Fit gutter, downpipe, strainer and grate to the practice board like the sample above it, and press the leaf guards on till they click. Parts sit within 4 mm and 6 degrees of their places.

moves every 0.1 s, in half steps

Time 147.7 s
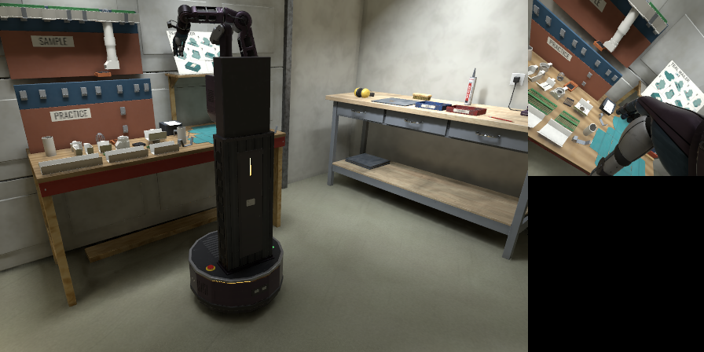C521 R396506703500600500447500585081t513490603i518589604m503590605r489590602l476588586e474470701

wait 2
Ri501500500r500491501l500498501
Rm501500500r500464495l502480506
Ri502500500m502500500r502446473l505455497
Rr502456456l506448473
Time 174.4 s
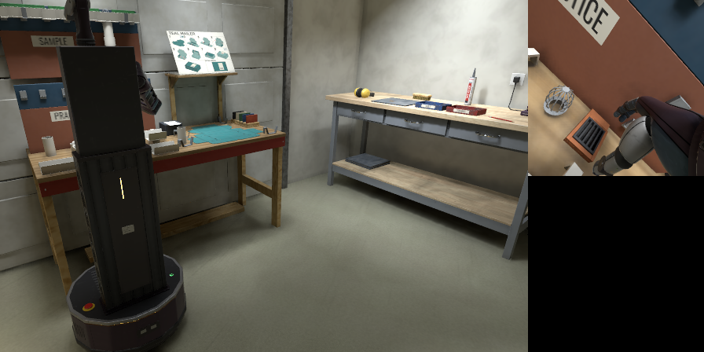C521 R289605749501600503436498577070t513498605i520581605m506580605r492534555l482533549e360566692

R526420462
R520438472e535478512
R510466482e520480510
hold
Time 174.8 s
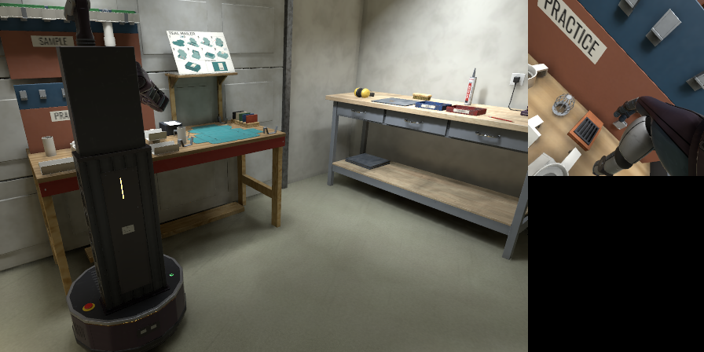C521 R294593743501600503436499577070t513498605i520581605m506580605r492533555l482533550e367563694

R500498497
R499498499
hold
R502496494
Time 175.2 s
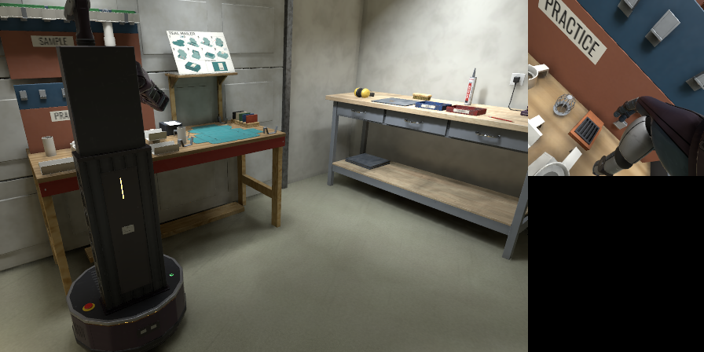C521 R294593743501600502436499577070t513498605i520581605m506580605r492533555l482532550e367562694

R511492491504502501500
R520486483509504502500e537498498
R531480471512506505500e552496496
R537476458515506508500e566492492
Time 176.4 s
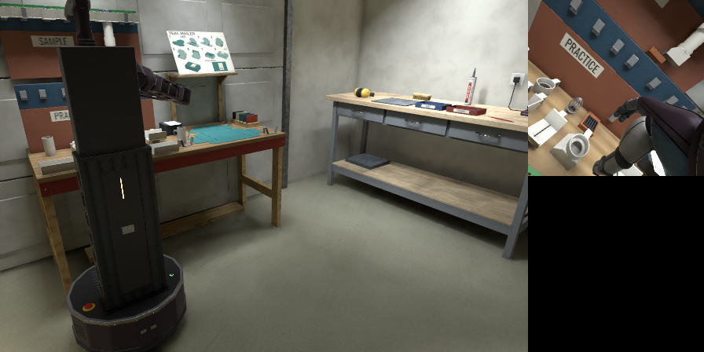C521 R311581715485597521442474577070t513498605i520581605m506580605r492533555l482532550e399555688

hold
hold
hold
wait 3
R496500499
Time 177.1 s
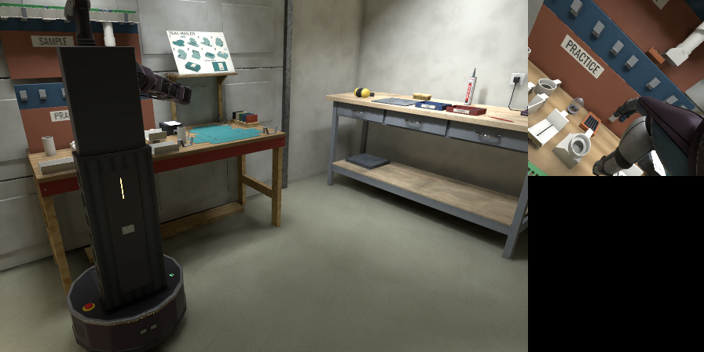C521 R311581714484597520442474577070t513498605i520581605m506580605r492533555l482532550e399554688

hold
R499500499
hold
hold
R492512506502488494500t500499500i500501500m500501500
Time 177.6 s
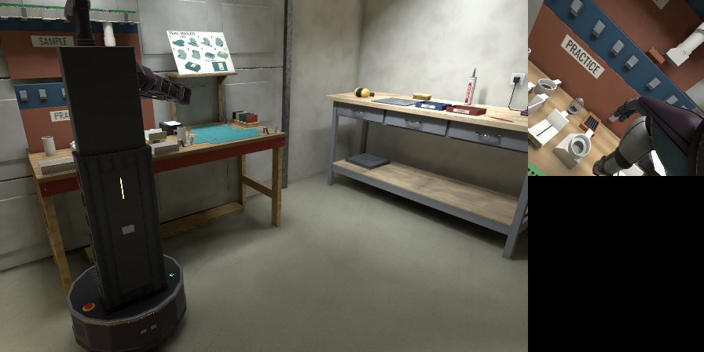C521 R311581715484597520442474577070t513498605i520581605m506580605r492533555l482532550e399555688

R485526514503474487500
R481534518505468483500
R483534519505466483500
R484534518505466483500
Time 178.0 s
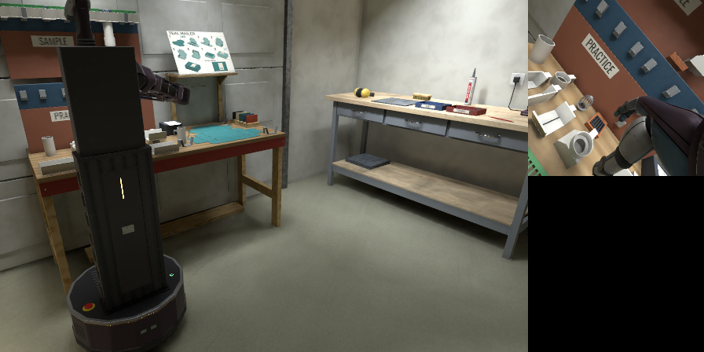C521 R308587718491597521424480562072t513497605i520582605m506581605r492533555l482532550e397555689

R484532518503466484500
R481532518503466484500
R481534518505466483500
R483538519506468484500
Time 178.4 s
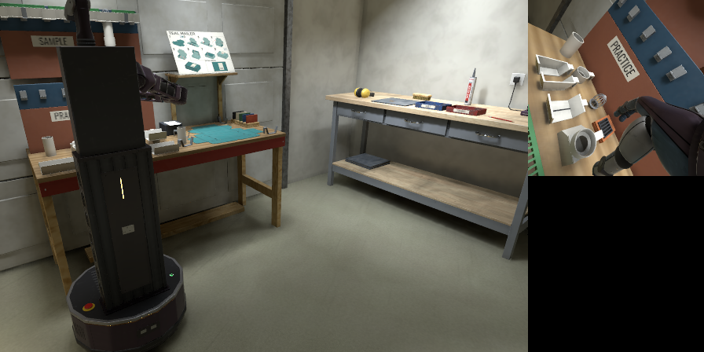C521 R305595723498598522409489541072t513497605i520582605m506581605r492533555l482532550e393555692

R484542518506468484500
R485550516503470484500
R485554514503474487500
R491548508502482491500
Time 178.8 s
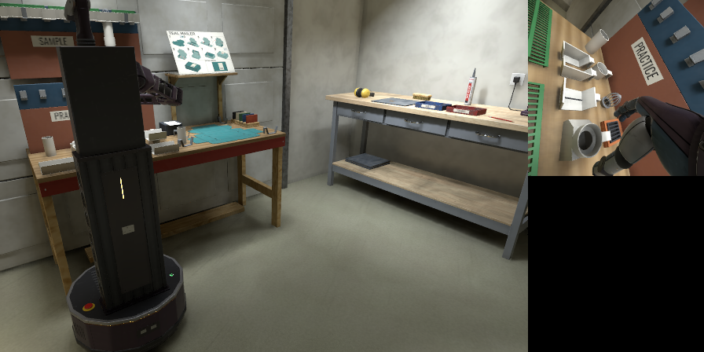C521 R302605727503597525402498520072t513497605i520582605m506581605r492533555l482532550e387557693

R496536502
R500522497501498499500
R500512497
hold
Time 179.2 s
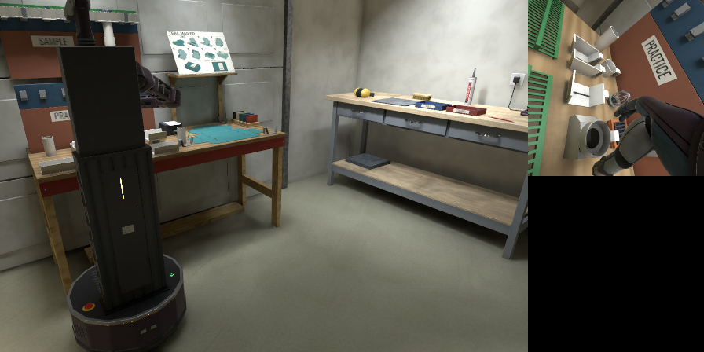C521 R301611727504597526401500516072t513497605i520582605m506581605r492533555l482532550e385559693

hold
hold
R500510497
R500520497
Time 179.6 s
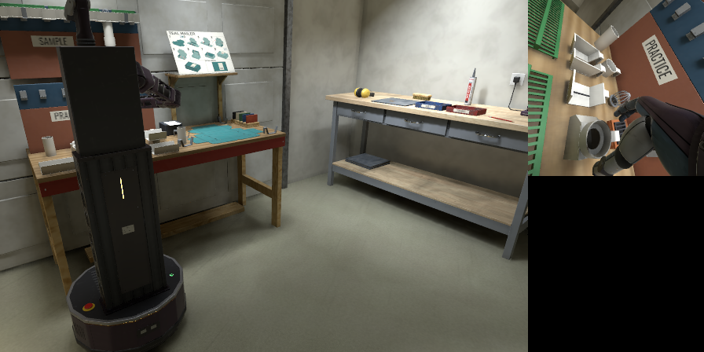C521 R301611727504597526401500516072t513497605i520582605m506581605r492533555l482532550e385559693

R499530499
R499532499
R499528499
R501518499
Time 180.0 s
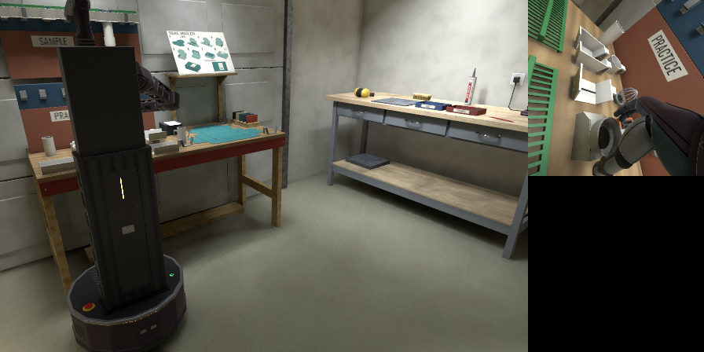C521 R301618727504597526401500516072t513497605i520582605m506581605r492533555l482532550e384562692

R500508497
R500502497
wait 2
Rt500505500i500494500m500495500
hold
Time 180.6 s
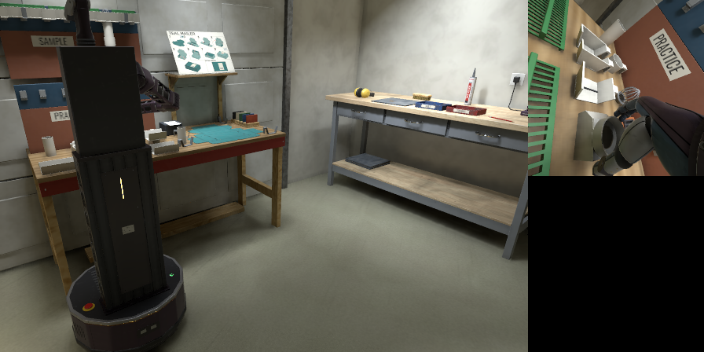C521 R301620727504597526401500516070t513498605i520581605m506580605r492533555l482532550e383562691

Ri500495500m500495500
Rt500504500i500495500m500495500
Rt500504500i500494500m500495500
Rt500504500m500495500
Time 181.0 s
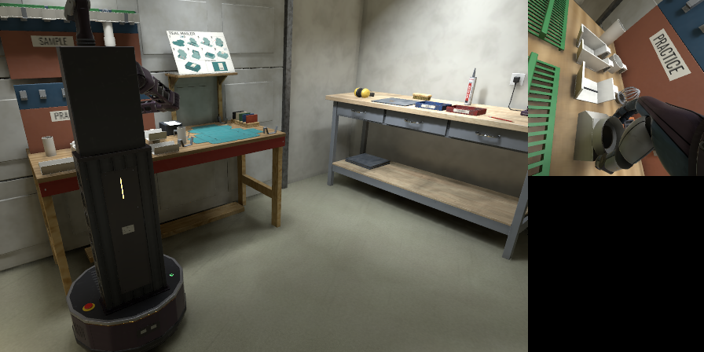C521 R301620727504597526401500516056t513504605i520572605m505573605r492533555l482532550e383562691

Rt500504500i500495500m500495500
Rt500499500i500499500m500495500
Rt500504500i500498500m500498500
Rt500512500i500495500m500496499r500501498l500501498
Rt501521499i499491500m500494499r500500497l501500498
Rm500493498l501500498
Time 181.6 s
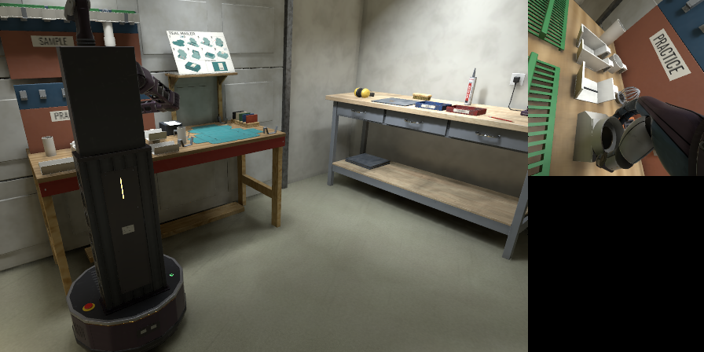C521 R301620727504597526401500516052t513506605i520571605m505571605r492534553l482533548e383562691

R499490499t501519498i499490499m500491498r500500498l501500498
R499472499r500500498l501500498
R500448506r500500498
R503428521500498500500r500500498l500500498
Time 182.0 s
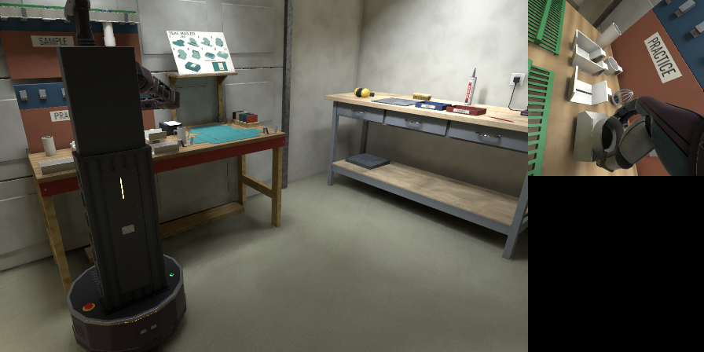C521 R302612728504596526401500516052t513506605i520570605m506570605r492534551l483533546e384560692

R505428545500494500500
R508440572500490500500r500500498l500500498
R507454589500488500500
R501466592500488500500
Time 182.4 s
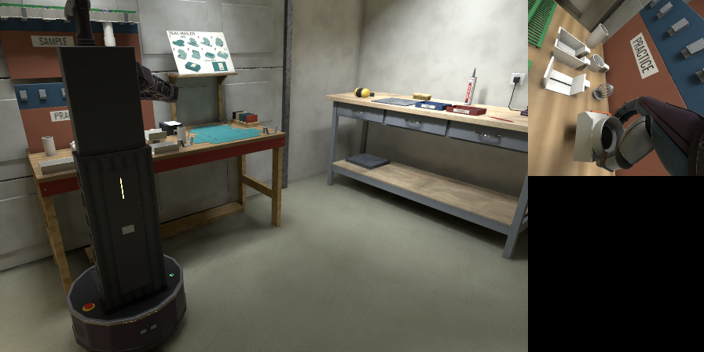C521 R303601744502597526400500509052t513506605i520570605m506570605r492533549l482533544e382553696

R488476586500490500500
R478488576r500501499l500501499
R475498558503498500500
R477504538
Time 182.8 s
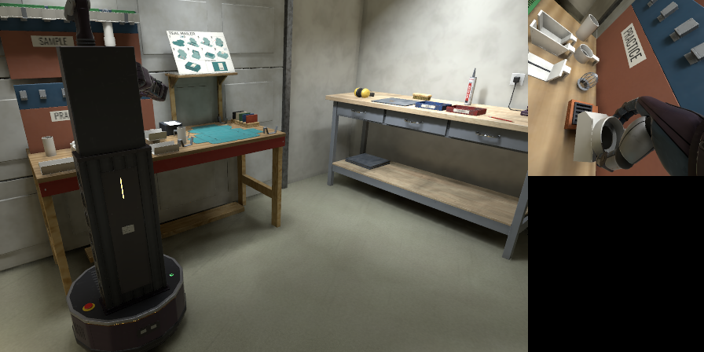C521 R298599759501597525400500505052t513506605i520570605m506570605r492534548l482534544e366551699

R484504521
R491502510r499501499l500501499
R495500503
hold
